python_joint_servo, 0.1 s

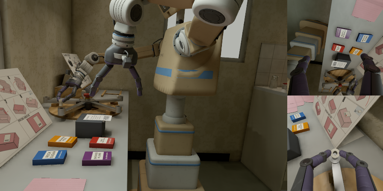R joints 75 9 -79 48 -42 6 152, 592 -2 893, 34 66 -67, 88 -48 -2, 17, tips 0 -17 146, 0 17 146. L joints 158 80 -136 123 -85 29 -30, 290 393 1018, 9 -30 -95, 96 28 0, 126, tips 0 75 146, 0 -74 147. Torso joints 490. Base. Camera 254 981 1125, -8 -98 -19, -100 7 6
right.servo_j([1.314, 0.161, -1.387, 0.844, -0.742, 0.109, 2.649])
right.gripper.move(0.017)
right.move_thumb(0.000, -0.017, 0.146)
right.move_index(0.000, 0.017, 0.146)
left.servo_j([2.756, 1.389, -2.378, 2.155, -1.480, 0.500, -0.518])
left.gripper.move(0.126)
left.move_thumb(0.000, 0.075, 0.146)
left.move_index(0.000, -0.074, 0.147)
torso.move(0.490)
base.move(0.000, 0.000, 0.000)

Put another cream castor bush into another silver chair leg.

right.servo_j([1.291, 0.167, -1.379, 0.859, -0.710, 0.083, 2.643])
right.gripper.move(0.002)
right.move_thumb(0.000, -0.009, 0.143)
right.move_index(0.000, 0.005, 0.142)
